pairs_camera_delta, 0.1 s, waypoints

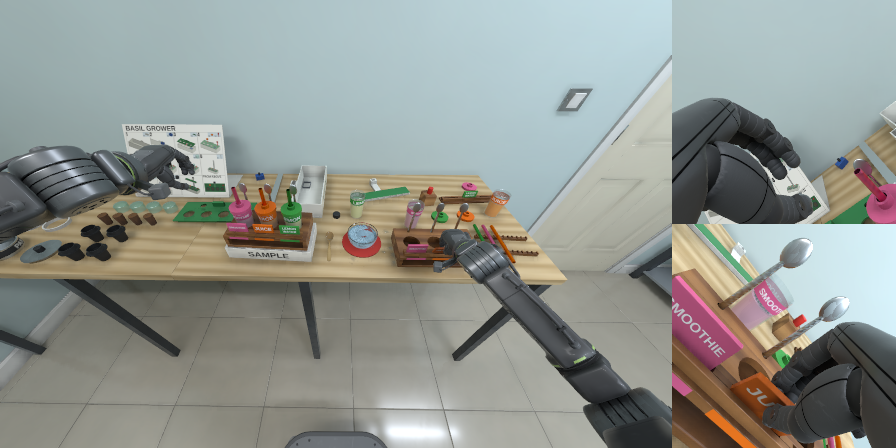R 325 75 668, 19 45 87, 0 -89 46, 1, tips 12 33 105, 19 46 106, 5 46 105, -9 36 47, -18 35 43. L -319 -98 475, 1 27 96, 1 96 -27, 20, tips 12 -23 105, 20 -56 105, 5 -56 105, -8 -34 56, -18 -33 50. Base. Head 0 43. Camera 600, 0 -73 -68

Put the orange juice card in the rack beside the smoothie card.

R: position x=-2 y=-5 z=+6 rotation rx=-12.1 ry=-2.4 rz=+1.8 grip=-1 thumb thumb_x=+1 thumb_y=+9 thumb_z=-3 index index_x=-1 index_y=-6 index_z=-2 middle middle_x=+0 middle_y=-3 middle_z=-1 ring ring_x=+1 ring_y=-1 ring_z=+1 little little_x=+0 little_y=+0 little_z=+0 | L: position x=+0 y=+0 z=+0 rotation rx=+0.0 ry=+0.1 rz=+0.0 grip=+1 thumb thumb_x=+0 thumb_y=+0 thumb_z=+0 index index_x=+0 index_y=+0 index_z=+0 middle middle_x=+0 middle_y=+0 middle_z=+0 ring ring_x=+0 ring_y=+0 ring_z=+0 little little_x=+1 little_y=+1 little_z=-1 | base forward=+0 left=-1 turn_left=+0.0 | head pan=+0.1 tilt=+0.0
